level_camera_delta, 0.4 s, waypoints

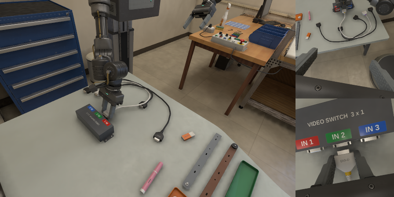R -141 528 485, -20 95 -23, -75 0 67, 39. L 258 225 856, -52 68 -52, -46 28 84, 110. Camera 557, 6 66 75, 100 -9 0

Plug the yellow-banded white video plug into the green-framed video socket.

R492500492500500500461 L500500500
